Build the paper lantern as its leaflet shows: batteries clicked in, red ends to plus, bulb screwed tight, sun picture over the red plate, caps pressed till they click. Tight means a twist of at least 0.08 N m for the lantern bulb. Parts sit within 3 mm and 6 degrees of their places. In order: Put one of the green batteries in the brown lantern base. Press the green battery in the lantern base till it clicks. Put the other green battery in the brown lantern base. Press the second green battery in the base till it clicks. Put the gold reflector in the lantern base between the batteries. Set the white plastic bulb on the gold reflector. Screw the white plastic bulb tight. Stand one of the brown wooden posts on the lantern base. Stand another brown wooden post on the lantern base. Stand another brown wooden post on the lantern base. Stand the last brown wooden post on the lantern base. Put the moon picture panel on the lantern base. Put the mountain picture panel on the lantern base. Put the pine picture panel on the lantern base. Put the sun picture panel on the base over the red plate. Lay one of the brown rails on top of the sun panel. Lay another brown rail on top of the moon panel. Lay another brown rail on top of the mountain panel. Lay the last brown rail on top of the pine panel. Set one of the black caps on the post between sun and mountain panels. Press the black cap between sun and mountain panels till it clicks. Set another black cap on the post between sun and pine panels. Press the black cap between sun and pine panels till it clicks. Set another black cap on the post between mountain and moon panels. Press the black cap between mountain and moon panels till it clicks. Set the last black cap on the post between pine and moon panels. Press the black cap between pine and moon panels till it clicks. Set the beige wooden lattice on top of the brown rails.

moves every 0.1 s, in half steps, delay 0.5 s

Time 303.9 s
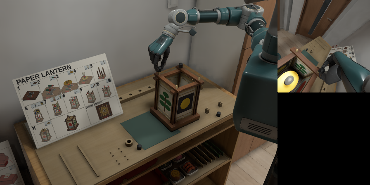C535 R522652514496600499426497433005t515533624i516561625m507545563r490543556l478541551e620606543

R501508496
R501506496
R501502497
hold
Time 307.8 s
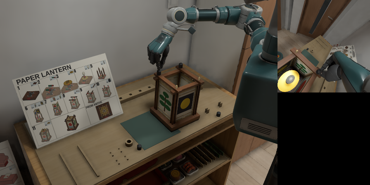C535 R522650514500600501425500433000t515539625i517552626m507543574r490541566l478539559e618606544

R502524499t501508497i501494498
R504526499m499500500
R502500499t501509497m500500501r500500501l500499501
hold
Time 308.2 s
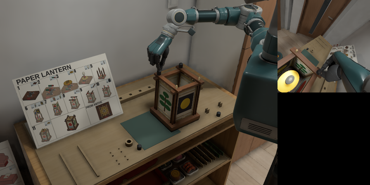C535 R522651514499600501425500433000t515539625i517549625m507543571r490540563l479539557e618606544

R499502498500500500500t501509498i501496499m500500501
Rt501511497i501493497
hold
Rt501511497
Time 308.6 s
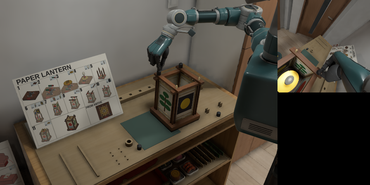C535 R521652514498600501425499434000t515538625i517548625m506543569r490541561l479540555e618606544

R506490498t501510497i501495498
R510466499t501502499i500504501m500500502r500499502l501500501
R524438496t501491500i498519503m500500503r500499503l500500502
R551418495499498498500t500486500i498518501m500500504r500499503
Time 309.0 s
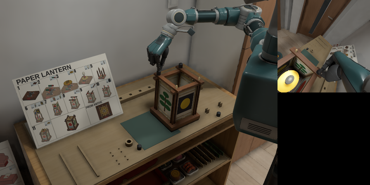C535 R521652514499600501425500433000t515538625i517548625m506543570r490541562l478539556e618606544

R579422497t500487500i498520500l500500502
R604452503i499511498
R621486508
R624512511501498497500
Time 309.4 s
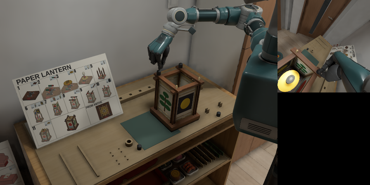C535 R522649514499600501425500433000t515537625i517548624m506543571r490541563l479539557e619606543

R621530510
R616542507
R609558503
R594578498
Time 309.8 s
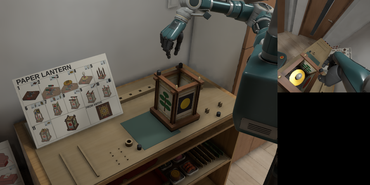C535 R538634514499600500426500433017t515524625i515569626m506543574r490540566l479539559e632604541

R578594493
R559606487
R547612482
R540616482500500500500
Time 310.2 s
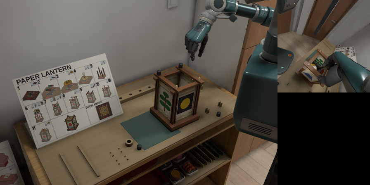C535 R564640517500600501426501433019t515523625i515571626m506543574r490540566l479539559e659608529

R540616482
R540614482
R539608483
R533596485
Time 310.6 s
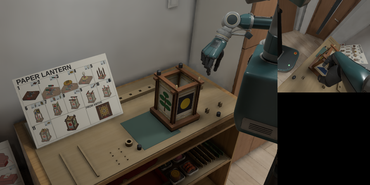C535 R582660516500600501426501432019t515523625i515571626m506543574r490540566l479539559e675607515

R523580488
R512560492
R503540497
R499518498
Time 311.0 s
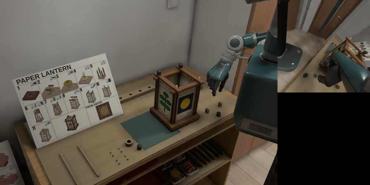C535 R591685512501600501427501432019t515523625i515571626m506543574r490540566l479539559e678605511

hold
hold
hold
hold
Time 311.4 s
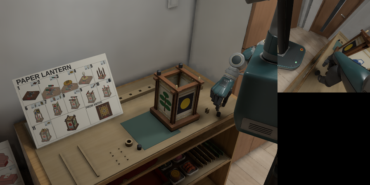C535 R597703510501600501427501432019t515523625i515571626m506543574r490540566l479539559e675605515

hold
R496500499
hold
hold
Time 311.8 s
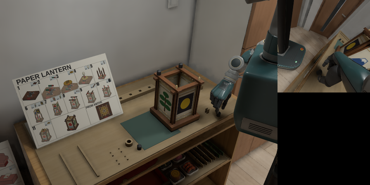C535 R597706510501600501427501432019t515523625i515571626m506543574r490540566l479539559e673606516

hold
R498512501
R498526501
R498528501
R498522501
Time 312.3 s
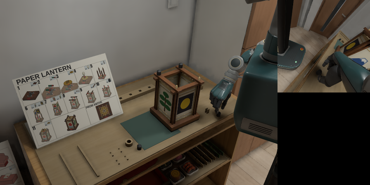C535 R597706510501600501427501432019t515523625i515571626m506543574r490540566l479539559e673606517

hold
hold
hold
hold
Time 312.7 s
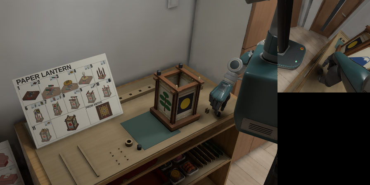C535 R596709510501600501427501432019t515523625i515571626m506543574r490540566l479539559e671606519

R499500498t500505500i500497500
Rt500508500i500494500
hold
Rt500506500i500494500
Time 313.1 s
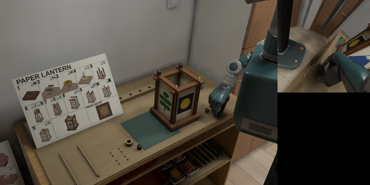C535 R596711510501600501427501432019t515523625i515571626m506543574r490540566l479539559e670607520

Rt500505500i500494500
Rt500505500i500494500
Rt500504499i500496499
Rt501510496i502490496m500500498r500501499l500500499
Rt502516494i503484494m500500497r500500497l501500497
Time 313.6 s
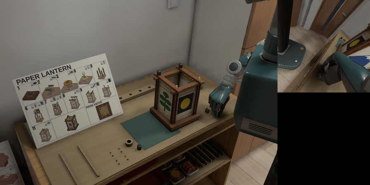C535 R596711510501600501427501432010t515530625i515566626m506543574r490540566l479539559e670607520

Rt502518494i503483494m500500497
R499496496m500500497r500500497l501501497
R497474497m500500497r500500497
R495446497500498500500m500500497r500500497l500500498
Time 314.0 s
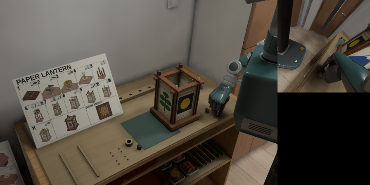C535 R596711510501600501427501432006t515532625i515563626m506543574r490540566l479539559e670607520

R488418496501494502500m500500497r500500497l500500498
R480400492501490502500
R474390492500488500500m500500497r500501498l500501498
R470388493497488499500
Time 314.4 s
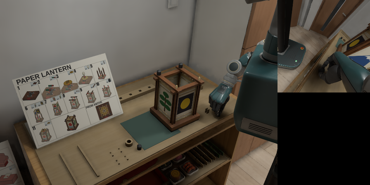C535 R596711510501600501427501432004t515534624i516561625m506544571r490540562l479540556e670607520

R466388493498490501500m500500497r499501498l500501498
R459390491498490501500
R452394489500488500500
R443398488500488500500m500501498r500502499
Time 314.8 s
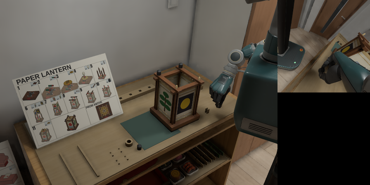C535 R594695510500600501429501429004t515534624i516561625m506544567r491540559l479540553e676604514

R436404486498488501500
R430414486497488499500
R427442484497490499500
R432476485498492501500
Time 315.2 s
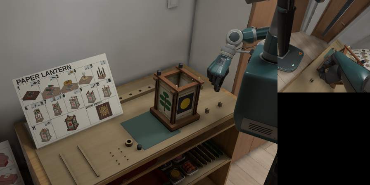C535 R587671509499600501435500424004t515534624i516562625m506544564r490541557l478541551e677603513

R456508487
R483524493
R499518496
R501506496
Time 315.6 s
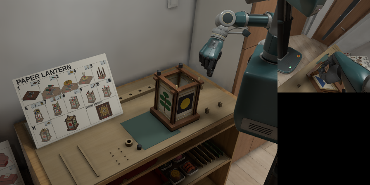C535 R574650506499600500442500418004t515534624i516562625m506545562r490543556l478541551e666606524

hold
hold
R503504501499500503500
R503508503497500505500
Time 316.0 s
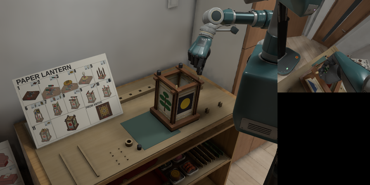C535 R564650505499600499445499416004t515534624i516562625m506545562r490543556l478541551e655607532

R503506501497500505500
R502500499
R501498497
hold
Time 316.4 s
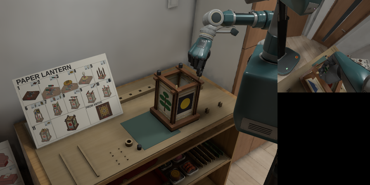C535 R564651504499600499445499417004t515534624i516562625m506545562r490543556l478541551e655607532

hold
hold
hold
R503500495
